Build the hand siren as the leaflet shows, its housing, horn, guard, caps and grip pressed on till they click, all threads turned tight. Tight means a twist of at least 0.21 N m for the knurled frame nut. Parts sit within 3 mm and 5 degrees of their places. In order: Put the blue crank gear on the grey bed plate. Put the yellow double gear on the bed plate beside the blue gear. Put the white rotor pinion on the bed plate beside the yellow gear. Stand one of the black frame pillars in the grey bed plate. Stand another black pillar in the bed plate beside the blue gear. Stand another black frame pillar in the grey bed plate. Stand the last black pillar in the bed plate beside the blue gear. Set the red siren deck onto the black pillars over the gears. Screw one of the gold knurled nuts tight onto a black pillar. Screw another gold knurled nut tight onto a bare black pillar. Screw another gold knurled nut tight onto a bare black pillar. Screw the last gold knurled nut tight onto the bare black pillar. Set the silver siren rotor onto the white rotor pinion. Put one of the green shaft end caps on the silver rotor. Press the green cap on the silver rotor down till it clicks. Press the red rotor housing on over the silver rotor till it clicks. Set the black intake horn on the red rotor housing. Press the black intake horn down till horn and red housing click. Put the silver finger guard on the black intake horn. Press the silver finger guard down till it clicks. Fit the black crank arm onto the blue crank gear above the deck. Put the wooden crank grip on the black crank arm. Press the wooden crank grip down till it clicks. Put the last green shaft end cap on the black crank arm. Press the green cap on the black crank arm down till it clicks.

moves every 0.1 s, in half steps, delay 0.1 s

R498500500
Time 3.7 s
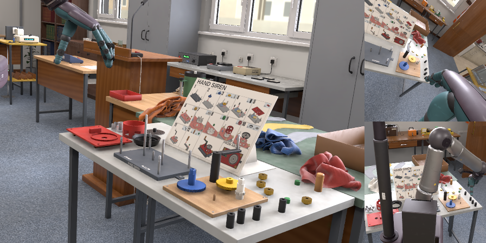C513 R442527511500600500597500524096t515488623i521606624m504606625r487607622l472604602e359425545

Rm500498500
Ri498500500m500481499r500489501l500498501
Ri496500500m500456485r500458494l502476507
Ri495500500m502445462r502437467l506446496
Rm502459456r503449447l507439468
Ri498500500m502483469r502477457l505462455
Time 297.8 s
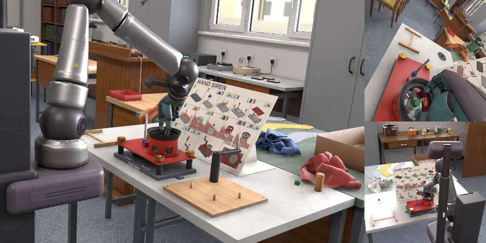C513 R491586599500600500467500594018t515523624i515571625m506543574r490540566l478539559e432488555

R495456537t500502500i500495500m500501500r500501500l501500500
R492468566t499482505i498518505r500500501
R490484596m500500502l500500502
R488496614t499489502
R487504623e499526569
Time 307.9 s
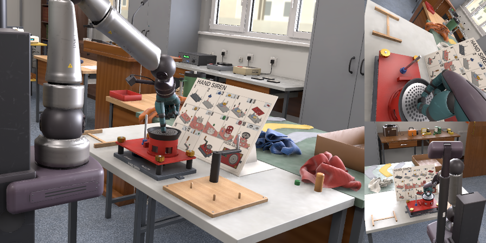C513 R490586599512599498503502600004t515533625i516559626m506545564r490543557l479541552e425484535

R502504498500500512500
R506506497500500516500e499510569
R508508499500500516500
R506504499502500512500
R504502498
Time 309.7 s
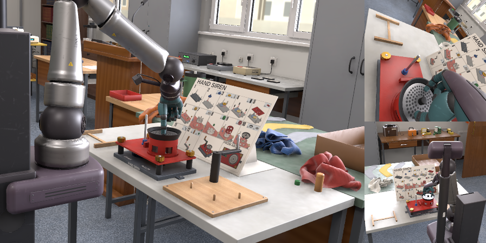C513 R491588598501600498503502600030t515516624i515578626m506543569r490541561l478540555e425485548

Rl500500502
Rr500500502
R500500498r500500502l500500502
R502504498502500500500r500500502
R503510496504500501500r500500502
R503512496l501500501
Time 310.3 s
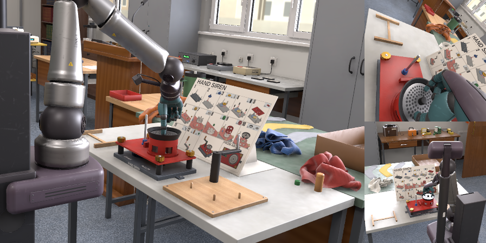C513 R491588599501600499503501600031t515515624i515578626m506544574r490541564l478540558e425486548

R501516496r500499501
R500520498r500499501
R500524498l500499501
R499526496
hold
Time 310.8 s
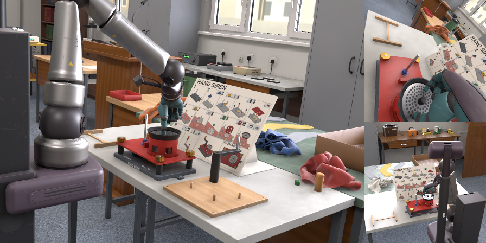C513 R491588599500600501503499600031t516515624i515578625m506544574r490540566l479539559e426486550

R499524496t499501500i499500500
hold
hold
R499512496t498499500i499502500
R501500496
R501490496t498498500i499503500
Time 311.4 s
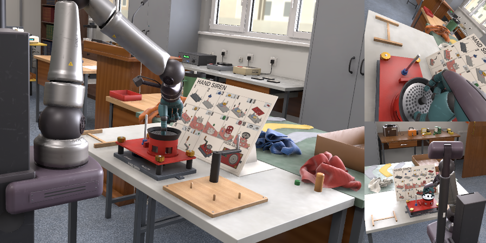C513 R491588598500600500503500600031t515515624i515579625m506544574r490540566l478539560e426486549

R502480498t499498501
R502468498500508500500i500501500
R506460499500518500500t501500500
R514462498500530500500
R524470499500540500500i501499500
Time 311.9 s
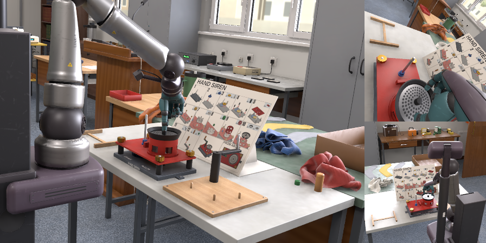C513 R492582598500600500512500599034t514513624i514581625m506544574r490540566l478539560e425484540

R530478500500544500500
R534484502500546500500
R536486501500546498500
R538486501500546498500e494500499
R538486501500546498500e489502509
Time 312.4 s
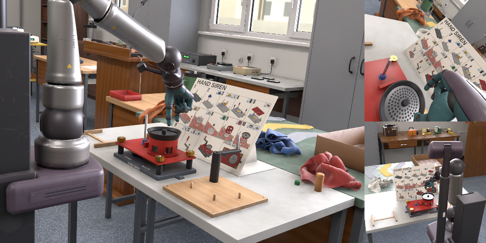C513 R500579599500600499544501590034t515513624i515580625m506544574r490540566l478539560e424484534

R538486501500546500500e483502526
R538488497500546500500e479504539
R538492495500546500500e473508556
R539494491500546498500e467514571
R539496489500548498500
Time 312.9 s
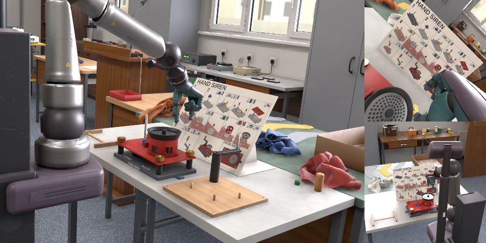C513 R508576599500600500572501569034t515513624i515580625m506544574r490540566l478539560e419485543

R538498485500548500500
R536500483500546500500
R536502479500546500500
R533504478500546500500
R531508476500546500500
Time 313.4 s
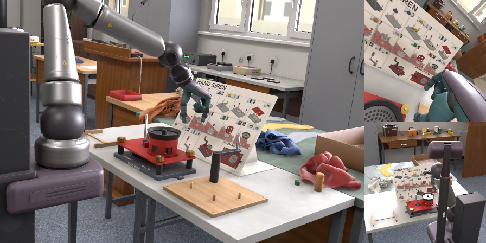C513 R516576595500600500592501540034t515513624i515580625m506544574r490540566l478539560e413491562

R531508474500546500500
R531510474500546498500
R531510472500546498500
R529512472500546500500
R527512470500546500500e502564582
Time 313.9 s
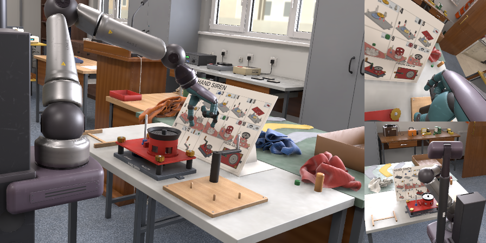C513 R523579590500600500600500506034t515513624i515580625m506544574r490540566l478539560e411502580

R525512471500546500500
R524514469500546500500
R524514469500546500500
R524514469500546500500
R524514469500546500500
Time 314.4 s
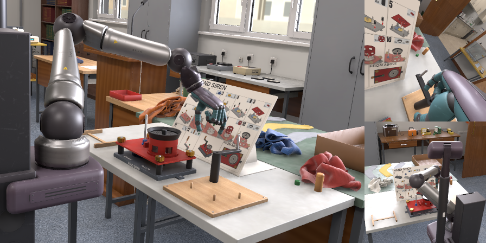C513 R528582584500600500596500471034t515513624i515580625m506544574r490540566l478539560e414516596

R524512469500546500500
R524514469500546500500
R524514469500546500500
R524514469500546500500e545562539
R524514469500546500500
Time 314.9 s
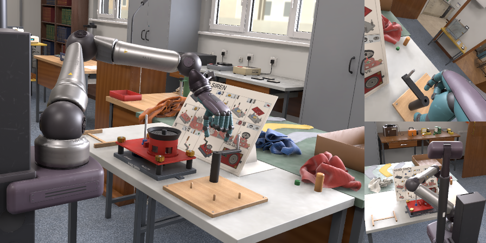C513 R534585578500600500580500440034t515513624i515580625m506544574r490540566l478539560e423528605

R523516473500544500500
R519518475500542500500
R512514482500530500500
hold
hold
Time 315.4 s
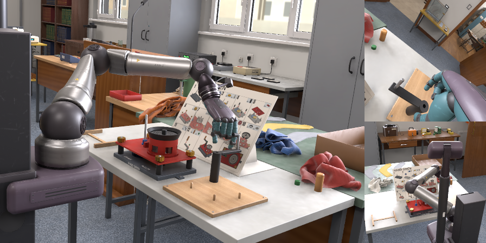C513 R537588574500600500561500421034t515513624i515580625m506544574r490540566l478539560e431537609

hold
hold
Re498466484
Re498430466
Re500404450
Re505402443
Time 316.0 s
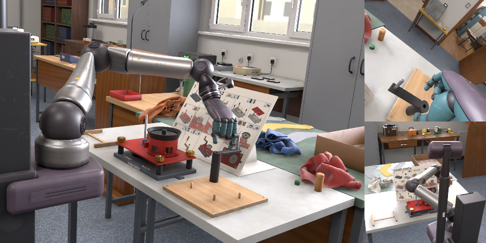C513 R537588574500600500561500421034t515513624i515580625m506544574r490540566l478539560e431528605

Re510410438
Re514416434
Re520424431
Re523428431
Re525436430
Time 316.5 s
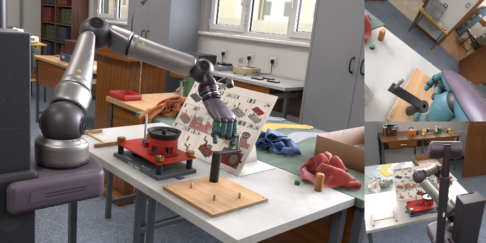C513 R537588574500600500561500421034t515513624i515580625m506544574r490540566l478539560e434510590

Re529442430
Re531448430
Re533454429
Re536460431
Re536466433
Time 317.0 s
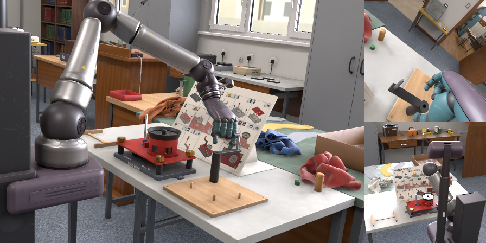C513 R537588574500600500561500421034t515513624i515580625m506544574r490540566l478539560e441498575

Re536472435
Re533478441
R500498498
hold
hold
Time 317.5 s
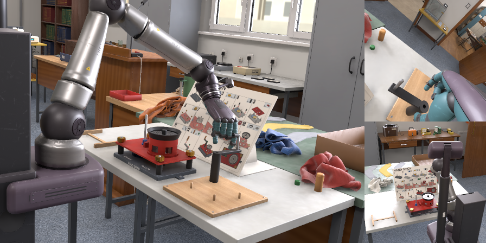C513 R537588574500600500561500421034t515513624i515580625m506544574r490540566l478539560e446494565

hold
Rt501505500i500495500
R500504498
R500512498500498500500t500505500
R498524498500496500500t500504500i500496500
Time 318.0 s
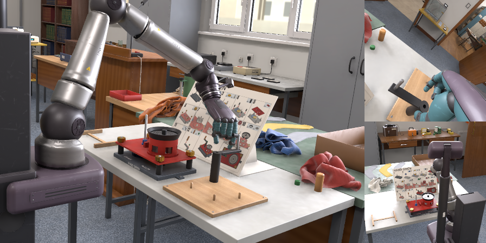C513 R537589574500600500561500421027t515518624i515576625m506544574r490540566l478539560e446494565

R498528498t500504500i500496500
R498528498500496500500i500496500
R500522498t500504500i500496500
R499516496t500504500i500496500
Rt500504500i500496500
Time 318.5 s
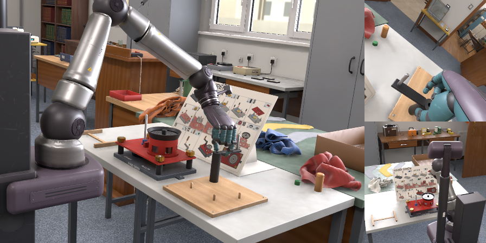C513 R537595574500600500563500422018t515523624i515570625m506544574r490540566l478539560e448495567

Rt500504500i500496500
R500500498t500504500i500496500
Rt500504500i500496500
Rt500504500i500496500
Rt500504500i500496500
